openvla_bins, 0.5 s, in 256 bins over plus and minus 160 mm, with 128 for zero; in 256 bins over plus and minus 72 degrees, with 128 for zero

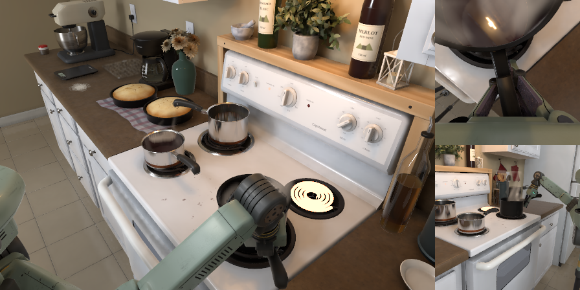R 114 245 745, 16 61 77, 99 -7 -16, 4. Camera 681, -1 -84 -54

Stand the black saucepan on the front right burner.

128 130 129 128 128 129 0
